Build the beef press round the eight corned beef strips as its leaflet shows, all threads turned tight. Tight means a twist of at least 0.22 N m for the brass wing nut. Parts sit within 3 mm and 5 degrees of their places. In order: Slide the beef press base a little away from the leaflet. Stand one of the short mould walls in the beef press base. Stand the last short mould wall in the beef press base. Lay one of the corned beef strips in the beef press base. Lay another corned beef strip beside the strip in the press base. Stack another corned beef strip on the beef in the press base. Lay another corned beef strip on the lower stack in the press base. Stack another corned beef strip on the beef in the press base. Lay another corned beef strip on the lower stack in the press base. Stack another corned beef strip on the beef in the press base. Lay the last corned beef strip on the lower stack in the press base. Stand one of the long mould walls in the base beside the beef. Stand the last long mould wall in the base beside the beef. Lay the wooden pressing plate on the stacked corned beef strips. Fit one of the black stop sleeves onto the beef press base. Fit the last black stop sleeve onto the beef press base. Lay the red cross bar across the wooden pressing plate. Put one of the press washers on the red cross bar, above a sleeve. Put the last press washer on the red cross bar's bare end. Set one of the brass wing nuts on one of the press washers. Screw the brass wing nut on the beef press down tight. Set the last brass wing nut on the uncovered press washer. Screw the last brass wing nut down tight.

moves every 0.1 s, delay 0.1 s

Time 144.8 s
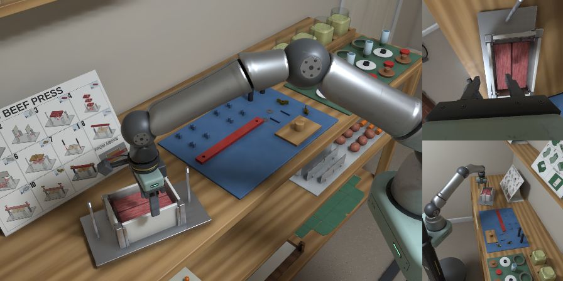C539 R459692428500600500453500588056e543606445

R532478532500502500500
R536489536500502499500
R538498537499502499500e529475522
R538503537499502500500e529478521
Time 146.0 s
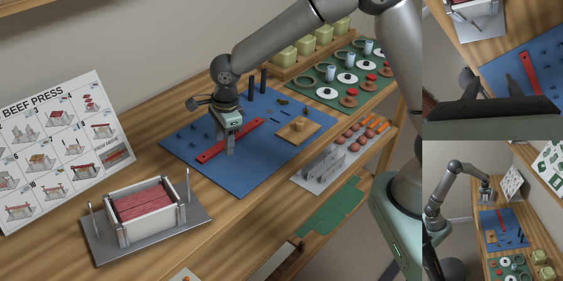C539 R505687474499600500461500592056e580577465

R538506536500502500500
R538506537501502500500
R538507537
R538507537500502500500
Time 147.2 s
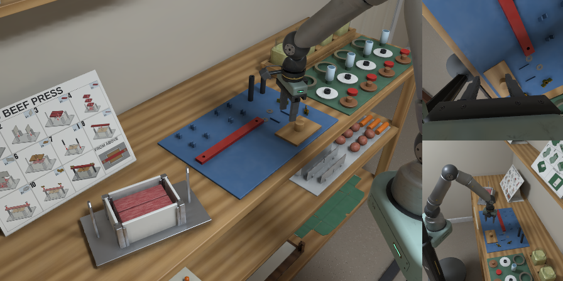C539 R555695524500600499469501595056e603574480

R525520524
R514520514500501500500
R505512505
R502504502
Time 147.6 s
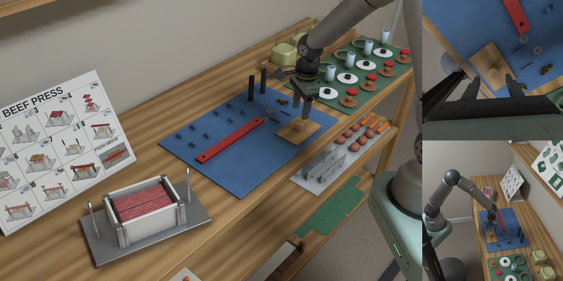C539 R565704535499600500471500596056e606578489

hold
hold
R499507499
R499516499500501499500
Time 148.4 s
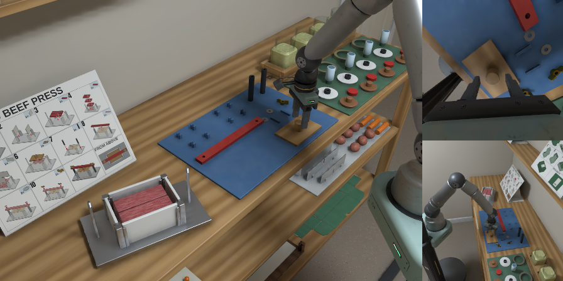C539 R566714535500600500472500596056e602583494

R500506499
R500502500
hold
R500500500501500500460
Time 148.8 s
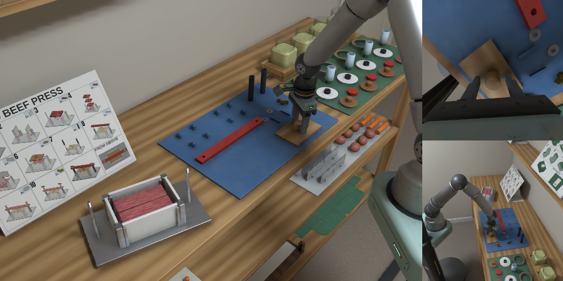C539 R566718535500600500472500596056e601585496

R500500500501500500460
R500500500500500500465
hold
hold
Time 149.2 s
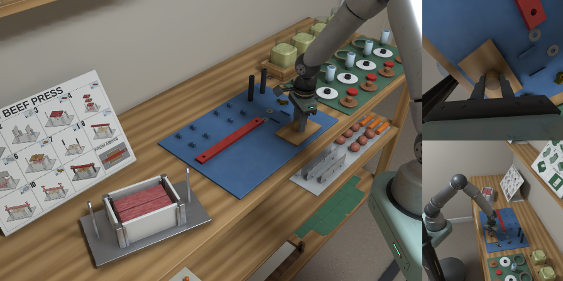C539 R566718535500600500472500596030e601585496

hold
R500491500
R499481500
R498468498
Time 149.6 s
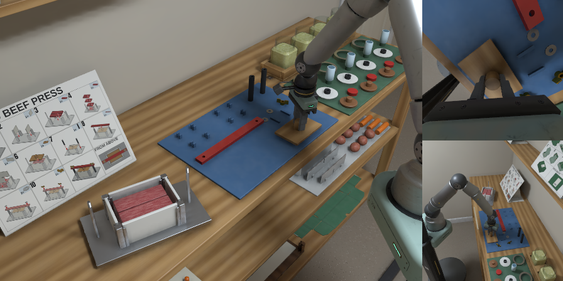C539 R566715535500600500472500596030e601585495

R495458496500501500500
R485456488500502500500
R474461479500503500500
R465470472500503500500
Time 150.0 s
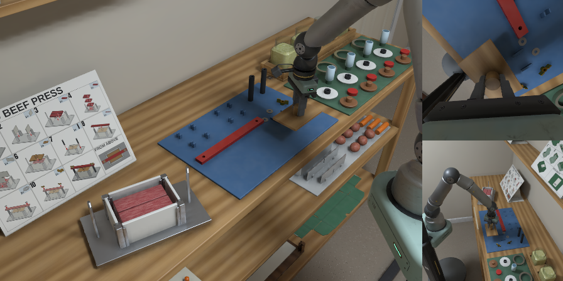C539 R561698531500600501475499597030e605576485

R461478469499503500500
R459485467499503500500
R458490466500503500500
R458491466500502500500
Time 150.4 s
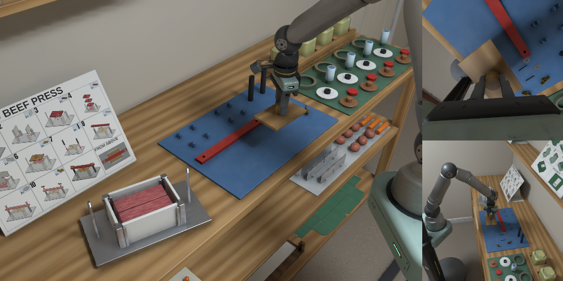C539 R544689517500600500479500598030e600572475

R458492466500502500500
R457493466500503500500
R457493465500503500500e482505495
R457493466500503501500
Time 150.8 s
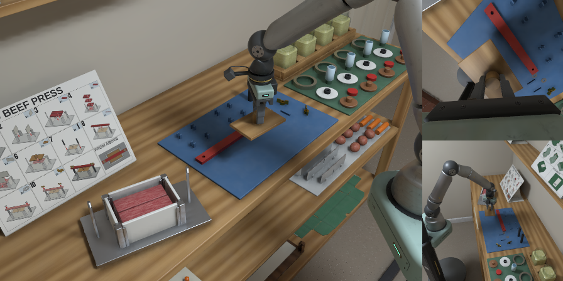C539 R525685501501600501483499599030e592573470

R458493466500503501500
R458492465500503500500
R458492466500503500500
R457493467499503500500
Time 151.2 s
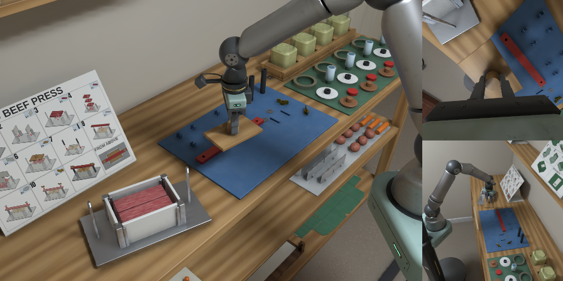C539 R507682486501600501488499599030e583576467

R458493466499503500500
R457493465500503500500
R458492465
R458493466500502501500
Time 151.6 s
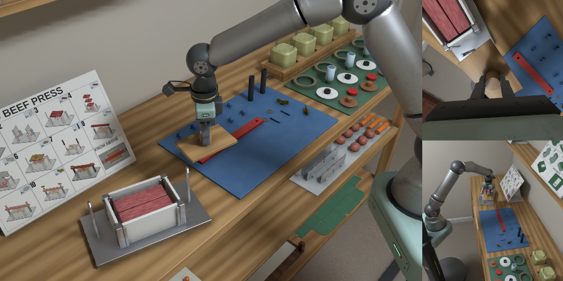C539 R488679470501600500492500600030e571582463

R458493466500503501500
R457494466500503500500
R457496465500503500500
R458502466500503501500
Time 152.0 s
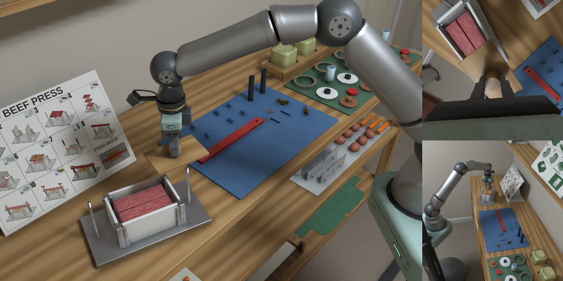C539 R470676455501600500496500600030e558591456

R460510467500503501500
R464524471500503500500
R471534477500503500500
R483535487500502501500
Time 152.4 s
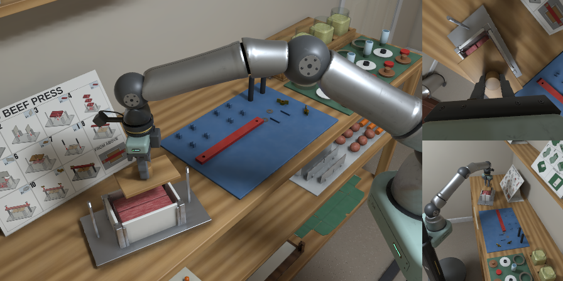C539 R453683441502600500501500600030e543608448

R493529495500502501500
R499517500
hold
hold
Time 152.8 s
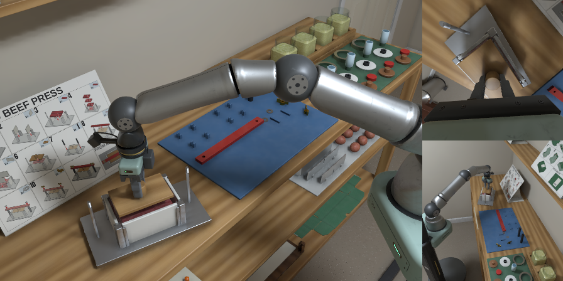C539 R450694439501600500504500600030e538617445

R500499500
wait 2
R501504500
R501508500500499501500
R501511500
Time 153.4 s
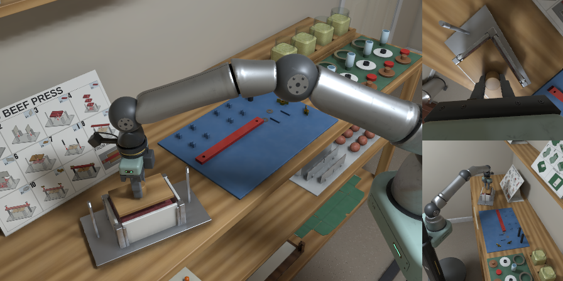C539 R450694439501600500504500600030e538617445

R501511500
R500512500
R500511500
R500506500
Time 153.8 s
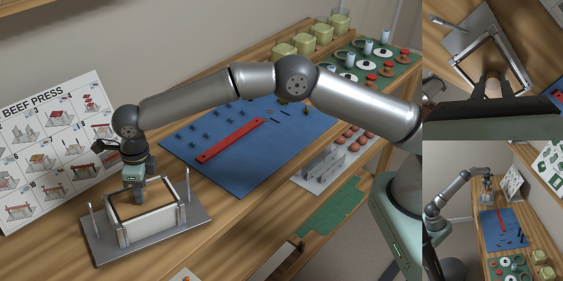C539 R451699439500600500503500600030e538617445

hold
R500500500
hold
R500500500500500500514
hold
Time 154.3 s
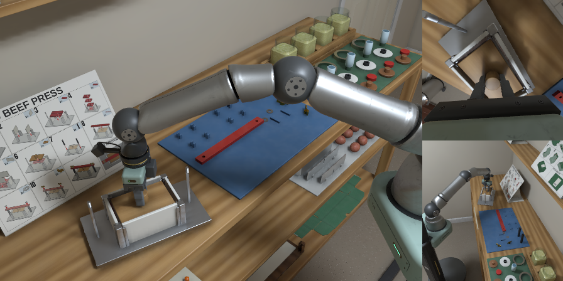C539 R451701439500600500503500600030e537618445

hold
hold
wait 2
R500493500
R501484502500500500497e503494504
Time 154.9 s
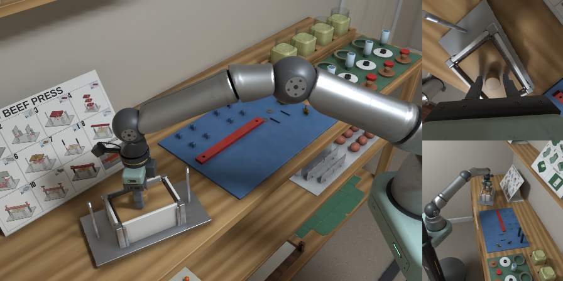C539 R451701439500600500503500600044e537618445

R504473508500500501500e509484509
R509469517500500502500
R517476530500500504500
R523487541500499505500
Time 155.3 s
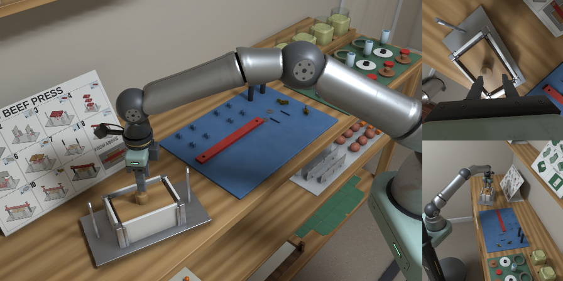C539 R453689444497600500503500600041e541611449

R525494547500499505500
R525498546500500504500
R525500546500500504500
R526501547500499505500
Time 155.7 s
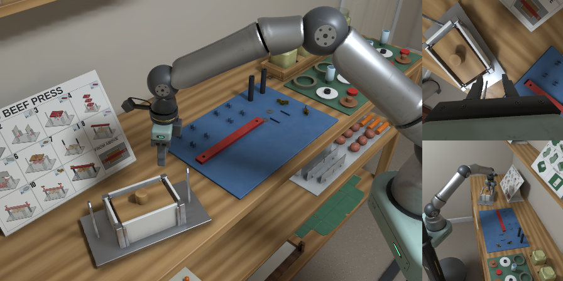C539 R464687464490600500502500600041e553597459

R526500547500499505500
R526500546500500504500
R525501545500500504500
R525500546500499505500
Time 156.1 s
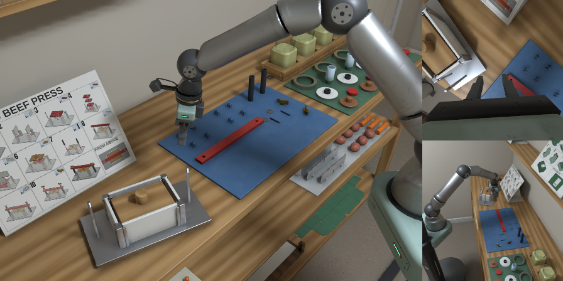C539 R475688485483599500501500600041e564590469

R525500546500499505500
R526500547500500505500
R526501547500500505500
R525500546500499504500e525500525
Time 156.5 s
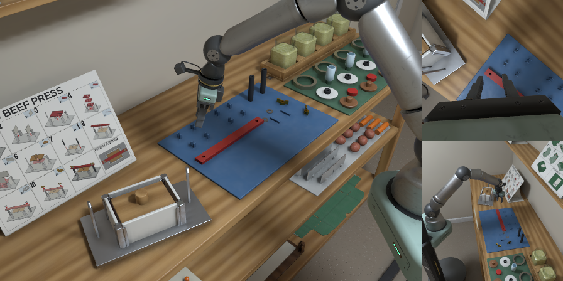C539 R486688506475597500500500600041e574587479

R525500546501499504500
R525501547500500505500
R526501546500500505500
R526500546500500505500
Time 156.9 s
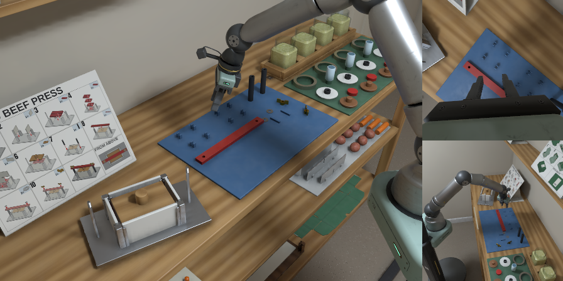C539 R497688526468595500500500600041e585588490

R525500546500499505500
R525500547500499505500
R525500546500500505500
R526500545500500505500
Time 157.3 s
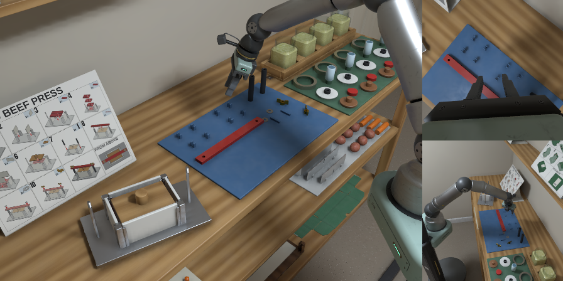C539 R508688547461592499498500600041e595591500

R526501546500499505500
R525501547500499505500
R525500546500500505500
R525500544500500505500
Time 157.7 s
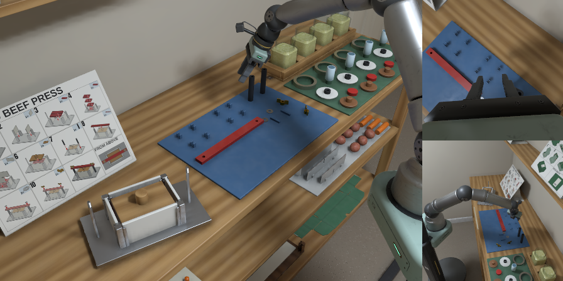C539 R519688568455589499497500600041e605599510

R521500537500500504500
R515500527500500503500
R507500514
hold
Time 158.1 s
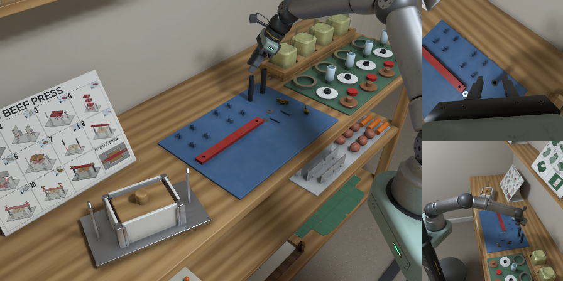C539 R527688582450586498497500600041e611607517

hold
hold
hold
R499509500
R499519500501500499500
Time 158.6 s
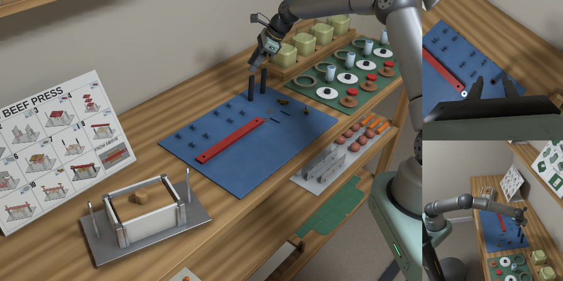C539 R527688582450586498497500600041e611608518

R500528500
R500531500
R500526500e502514508
R500517500
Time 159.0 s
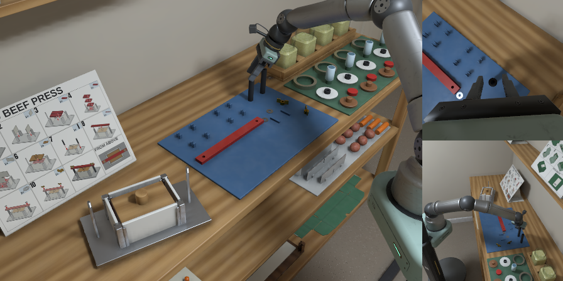C539 R527699582450587499497499600041e610612520

hold
R500502500
hold
R500500499500500500460
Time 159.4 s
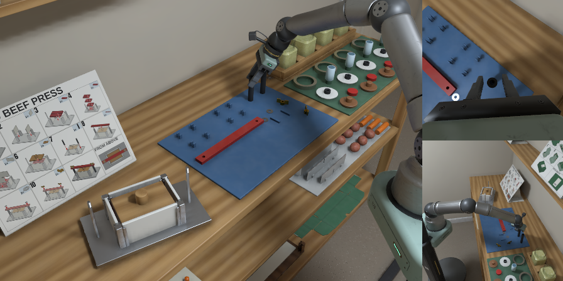C539 R527703582450587499497499600041e611615521

hold
hold
hold
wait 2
R500492501
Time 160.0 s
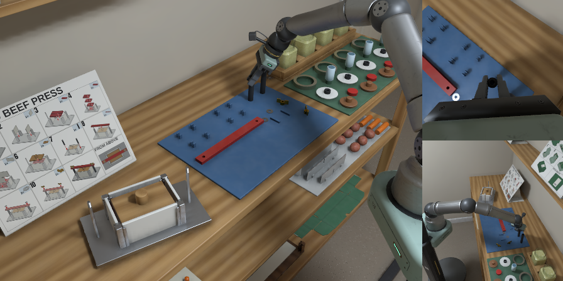C539 R527703582450587499497499600018e611615521

R499482500
R496470494
R491463487
R483468474500499500500
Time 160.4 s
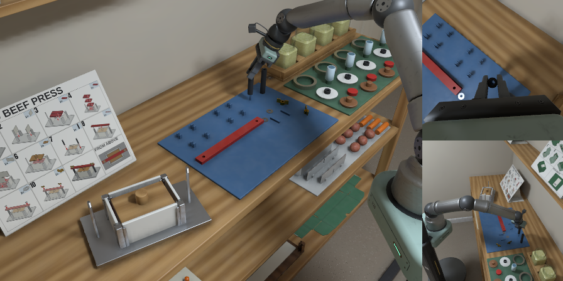C539 R526694581450587499497499600018e611610519

R474479463
R469487456500499500500
R469491455
R469493455499499500500
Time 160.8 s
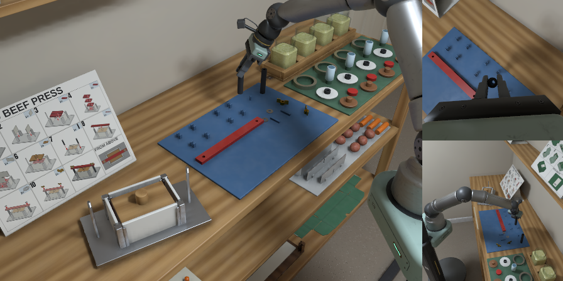C539 R514685564450587499496499600018e607599511

R469494455499498500500
R469494455
R469494455500499500500
R469494455500499500500
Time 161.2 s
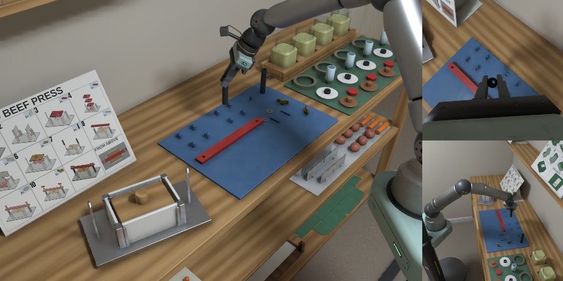C539 R501682544450587497494500600018e600592503

R469494455500499500500
R469493455500499500500
R469494455500499500500
R469494455500499500500
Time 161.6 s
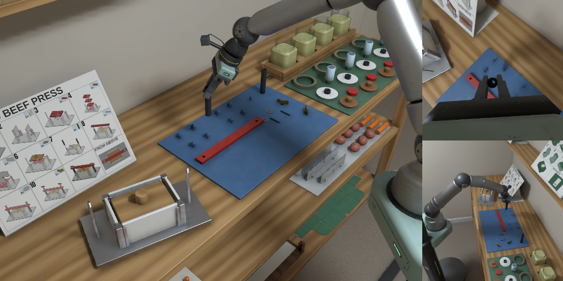C539 R487679524451587497493500600018e591588494

R469494454500499500500
R469494455500499500500
R469493455
R469493455500499500500
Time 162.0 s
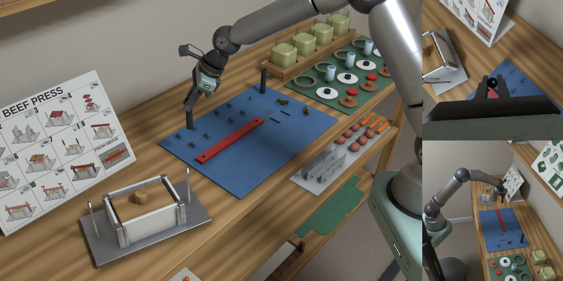C539 R474677503451587496492500600018e582585485

R469494455
R469495455500499500500
R469494455
R469493455500499501500
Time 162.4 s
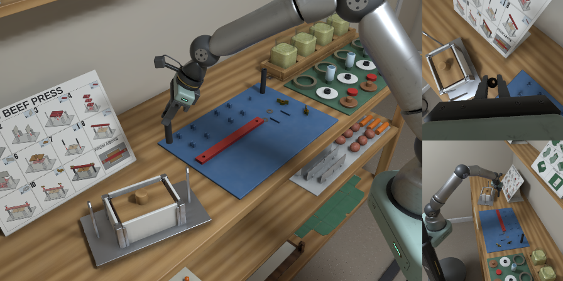C539 R460674483451587495490500600018e572586474

R469493455e479509480
R469494455500499500500
R469495454
R469494454500499500500
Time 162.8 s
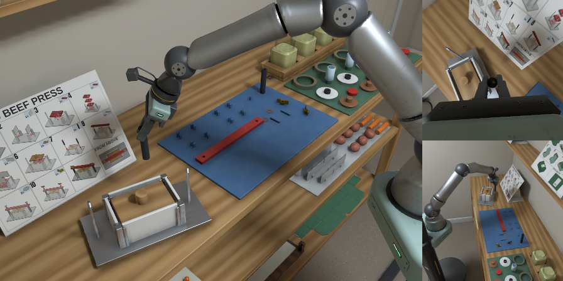C539 R447671463451587495489500599018e562589464

R469494455500499500500
R469494455
R469494455500499501500
R469493455
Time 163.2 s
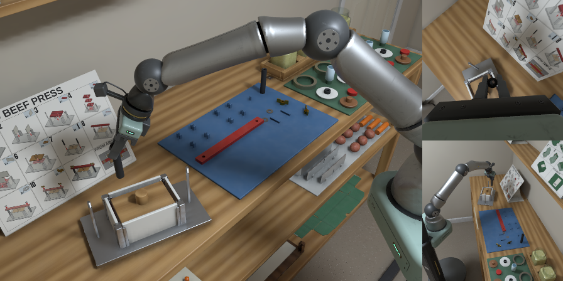C539 R434669443451587494488500599018e552597453

R470494457501499500500
R475495463
R481497473500499501500
R490498487
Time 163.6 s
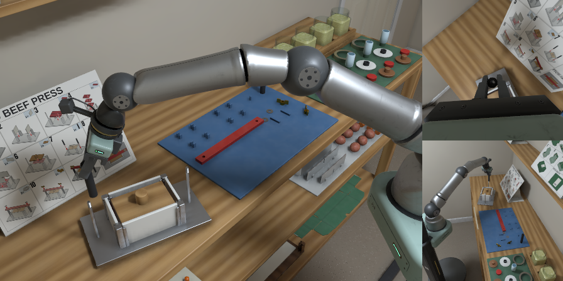C539 R423667426452587494486499599018e541610440

hold
hold
hold
hold
R500504500
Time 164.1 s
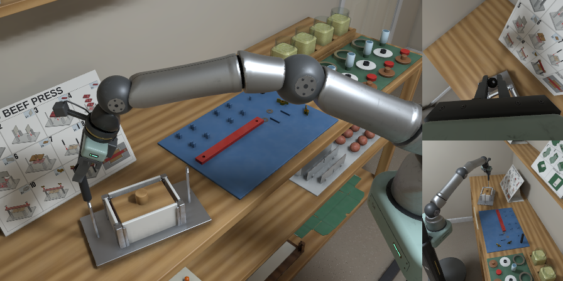C539 R420666423451587493486499599018e539613438

R500509500499500499500
R499513500
R499514500
R500514500
